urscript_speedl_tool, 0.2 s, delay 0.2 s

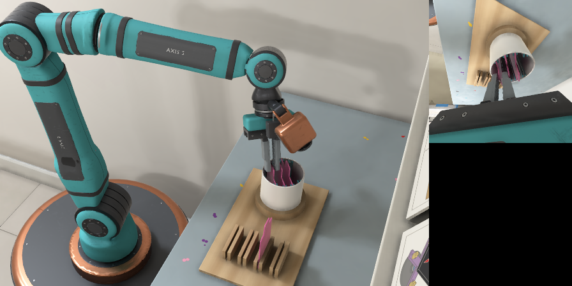R 129 858 878, 8 91 -41, 98 0 19, 10. Camera 1869, 0 67 74, 100 0 0

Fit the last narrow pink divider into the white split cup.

speedl(in_tool([-0.178, -0.039, 0.024, 0.26, 0.00, 0.56]), a=5)
rq_move(232)
